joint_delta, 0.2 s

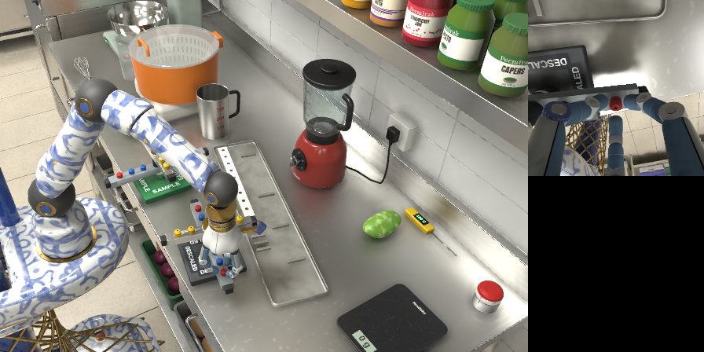R joints 28 25 -27 96 12 62 77, 365 -352 102, -1 -1 -100, -71 -70 1, 23, tips 0 -20 147, 17 10 146, -17 9 147. Torso joints 522. Base. Camera 27 -1113 1107, 38 65 -65, 87 -49 2

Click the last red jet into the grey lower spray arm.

R501500500502500498499490t500505500i496498500m505498500 B500500500
